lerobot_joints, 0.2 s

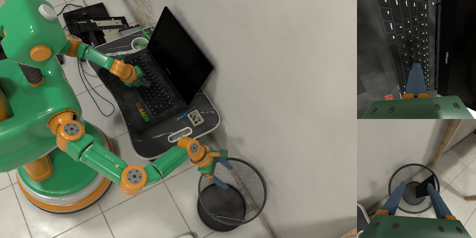R joints 73 67 -82 81 -134 63 72, 479 -450 427, 48 -45 -75, -70 -71 -2, 60. L joints 38 23 -65 92 16 -75 -26, 441 85 288, 51 0 -86, 86 4 51, 0. Torso joints 300. Camera 78 -690 1649, 26 37 -89, 87 -48 6
{"right_j1.pos": 73.0, "right_j2.pos": 66.8, "right_j3.pos": -81.6, "right_j4.pos": 81.4, "right_j5.pos": -134.3, "right_j6.pos": 63.1, "right_j7.pos": 71.6, "right_grip.pos": 75, "left_j1.pos": 37.9, "left_j2.pos": 22.8, "left_j3.pos": -65.3, "left_j4.pos": 91.8, "left_j5.pos": 16.4, "left_j6.pos": -74.6, "left_j7.pos": -25.5, "left_grip.pos": 0, "t1.pos": 299.7}

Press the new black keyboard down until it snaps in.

{"right_j1.pos": 73.1, "right_j2.pos": 66.5, "right_j3.pos": -81.6, "right_j4.pos": 81.1, "right_j5.pos": -134.2, "right_j6.pos": 63.2, "right_j7.pos": 71.4, "right_grip.pos": 75, "left_j1.pos": 39.0, "left_j2.pos": 22.9, "left_j3.pos": -67.1, "left_j4.pos": 90.1, "left_j5.pos": 18.1, "left_j6.pos": -73.3, "left_j7.pos": -24.8, "left_grip.pos": 0, "t1.pos": 299.2}
